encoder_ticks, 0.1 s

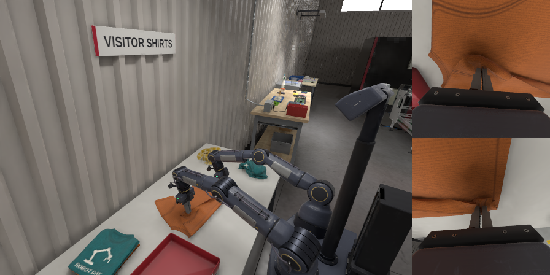R joints 3 77 2 30 -23 102 0, 586 -225 32, -47 -3 -88, 7 -100 -1, 4. L joints -10 80 -7 26 -10 90 16, 639 101 39, -22 -1 -97, 7 -100 0, 3. Torso joints 502. Base. Camera 24 853 889, 52 -76 -39, -81 -58 4
2078,2926,2072,2384,1790,3207,2052,4,1934,2958,1968,2348,1937,3067,2227,3,502,0,0,2048

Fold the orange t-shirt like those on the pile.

2078,2926,2072,2384,1790,3207,2052,4,1934,2955,1968,2352,1936,3065,2227,0,502,0,0,2048
